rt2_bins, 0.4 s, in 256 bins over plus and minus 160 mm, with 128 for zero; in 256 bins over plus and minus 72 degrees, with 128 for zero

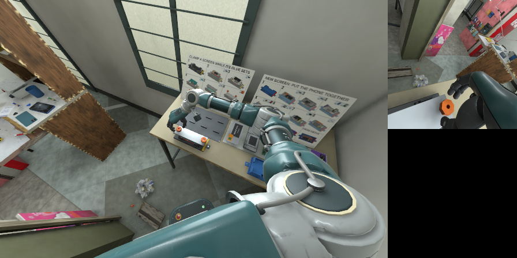R 531 -69 73, 0 -1 -100, 6 100 -1, 42, tips 14 18 124, 24 75 126, 7 75 125, -10 40 66, -21 39 60. Base. Head -18 57. Camera 121 -25 692, 51 -17 -84, -32 -95 0

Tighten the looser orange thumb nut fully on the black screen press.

0 128 129 119 128 128 175 143 128 128 128 128 128 128 128 128 128 128 128 128 128 128 128 128 128 128 128 128
